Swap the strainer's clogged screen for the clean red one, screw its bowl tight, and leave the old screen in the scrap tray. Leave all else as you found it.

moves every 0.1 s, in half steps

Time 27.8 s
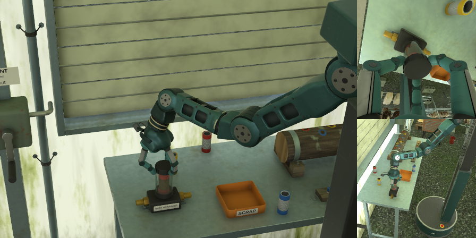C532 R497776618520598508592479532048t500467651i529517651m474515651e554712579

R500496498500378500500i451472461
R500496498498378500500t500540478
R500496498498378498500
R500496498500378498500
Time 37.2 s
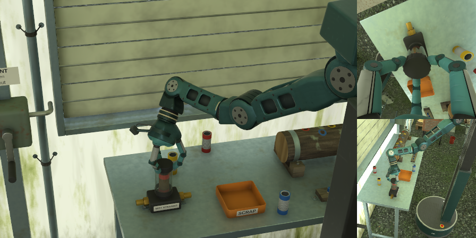C532 R497773619500600500555500583047t500468651i528516652m473515652e554704588

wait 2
R500500500
R500496500500504500500
R500486500500512500500
R500472500500520500500
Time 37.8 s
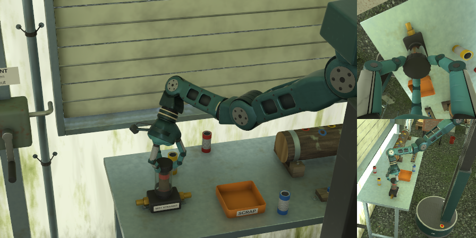C532 R497772619500600500558500581047t500468651i528516652m473515652e554705588

R500460500500530500500
R500452500500536500500
R502452498500538500500
R500452498500538500500
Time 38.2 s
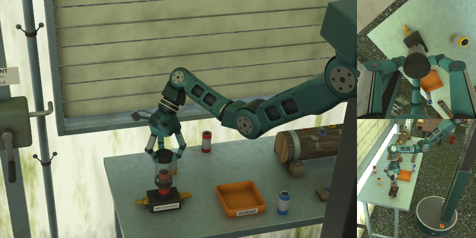C532 R497763619500600500575500566047t500468651i528516652m473515652e558710585

R500452500500540500500
R500452500500540500500
R500452500500538500500
R511460511500538500500t500540477m547474461
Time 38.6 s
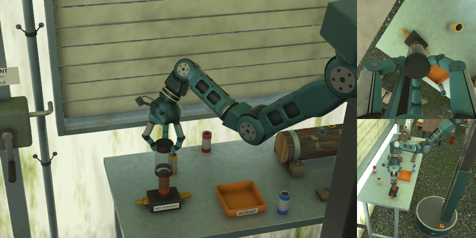C532 R497753619500600500590500543047t500468651i528516652m473515652e559713583

R529472533500538500500m547474461
R548484558500538500500i451471460m547474461
R560492573500538500500i452471460m547474461
R568504580500538500500i452471460m547474461
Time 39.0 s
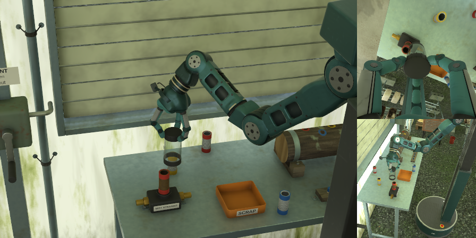C532 R504749627500600500598500520047t500468651i528516652m473515652e564714585

R570514580500538500500i452471460m547474461
R561538569500534500500i452471460m547474461
R545568551500526498500i452471460m547474461
R529594531500516498500i452471460m547474461
